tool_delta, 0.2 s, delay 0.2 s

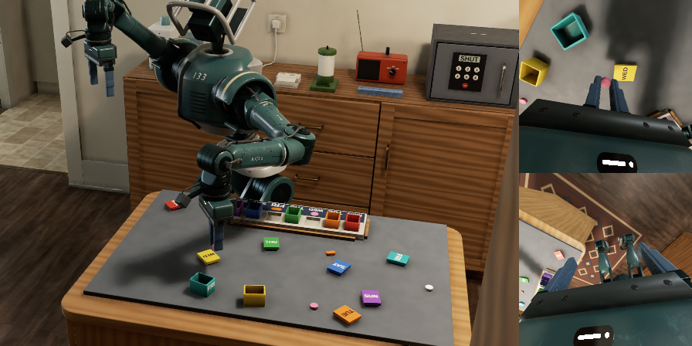R -425 609 1842, 0 100 0, -54 0 84, 110. L -77 821 1363, 2 100 -1, -37 1 93, 17. Base. Camera 905, 1 43 90, 100 -3 0

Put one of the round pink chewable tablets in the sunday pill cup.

L449590495500500528497 B500500500
